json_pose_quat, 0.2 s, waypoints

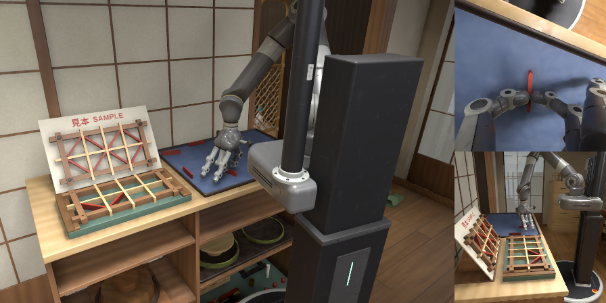R 437 109 825, -2 3 -100, -47 88 3, 0, tips 0 -14 157, 30 116 165, 0 10 160, -30 117 163. Base. Camera -650 575 1432, 84 -36 -41, -38 -93 3
{"arm": {"position": [0.437, 0.109, 0.825], "rotation": [0.005, 0.244, -0.970, -0.016], "gripper": 0.000, "thumb": [0.000, -0.014, 0.157], "index": [0.030, 0.116, 0.165], "middle": [0.000, 0.010, 0.160], "ring": [-0.030, 0.117, 0.163]}, "base": [0.000, 0.000, 0.000]}

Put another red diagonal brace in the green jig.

{"arm": {"position": [0.437, 0.109, 0.828], "thumb": [0.000, -0.011, 0.156], "index": [0.030, 0.118, 0.162], "middle": [0.000, 0.003, 0.156], "ring": [-0.030, 0.114, 0.165]}}
